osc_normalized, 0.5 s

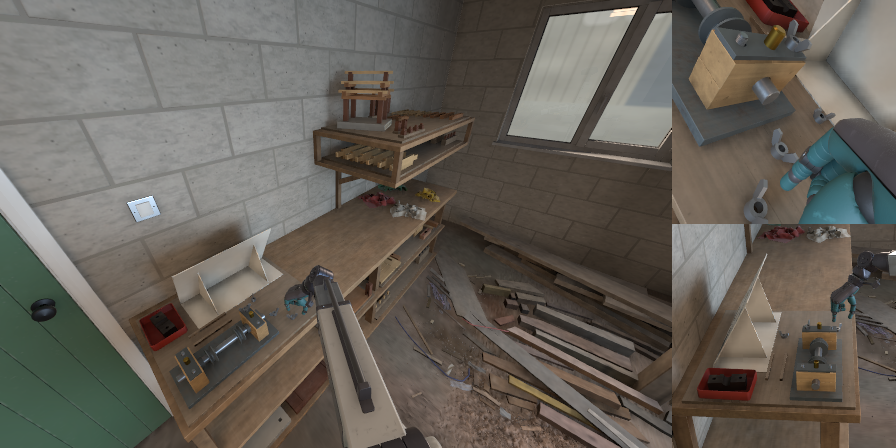R 634 -161 866, 0 1 -100, 82 58 0, 30, tips 15 14 122, 15 81 123, 6 36 87, -9 31 78, -18 32 70. Base. Camera 24 114 1685, 66 -53 -53, -62 -78 0

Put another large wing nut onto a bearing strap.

[0.030, 0.033, -0.015, 0.003, 0.002, -0.539, 0.36, 0.000, 0.000, 0.000, 0.000, 0.000, 0.000, 0.000, 0.000, 0.000, 0.000, 0.000, 0.000, 0.000, 0.000, 0.000, 0.000, 0.000, 0.000]
